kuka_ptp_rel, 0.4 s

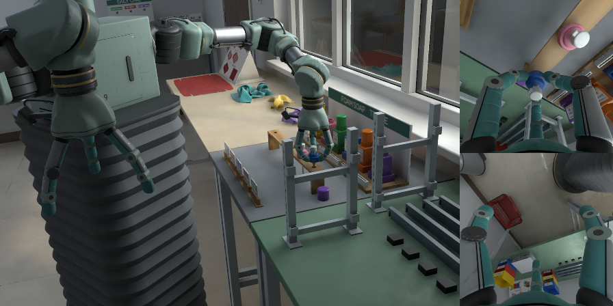R joints 98 55 -79 112 -127 131 101, 437 -285 334, 0 0 -100, 0 100 0, 142, tips 0 -82 147, 71 41 147, -71 41 147. L joints 71 79 -91 111 -126 87 132, 374 447 98, 0 0 -100, -54 84 0, 28, tips 0 21 145, 19 -11 145, -19 -11 145. Torso joints 425. Base. Camera 1024 -613 620, -63 68 -37, 76 65 -9

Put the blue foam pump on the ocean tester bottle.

R: PTP_REL {A1 0.00, A2 -0.05, A3 -0.03, A4 -0.07, A5 -0.01, A6 -0.01, A7 -0.02}
L: PTP_REL {A1 5.53, A2 2.09, A3 3.27, A4 1.90, A5 0.40, A6 9.92, A7 -5.40}
L: GRIP(13.1)
